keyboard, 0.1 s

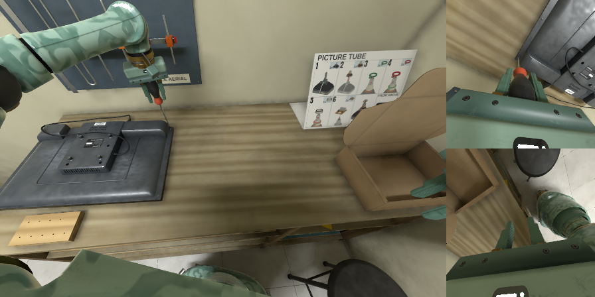R 370 294 100, -1 100 0, -20 0 -98, 30. L -229 341 482, -2 100 4, -93 0 -37, 35. Base. Head 11 53. Camera 1262, 0 80 61, 100 0 0

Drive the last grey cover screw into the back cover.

L> a1 w1 e13 j2 x35
